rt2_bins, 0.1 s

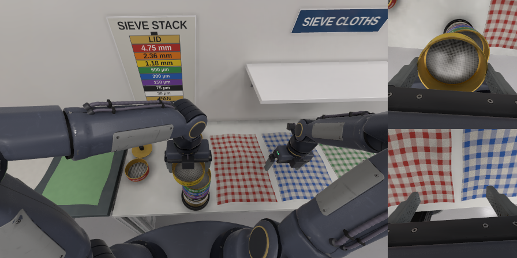R 329 -391 133, 0 0 -100, -8 -100 0, 110. L 303 -22 257, 0 1 -100, -9 -100 -1, 101. Base. Head -6 50. Camera 49 -10 751, 64 -7 -77, -11 -99 0

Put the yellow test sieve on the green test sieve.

0 128 128 128 128 128 128 0 128 124 123 128 128 128 45 128 128 128 128 128
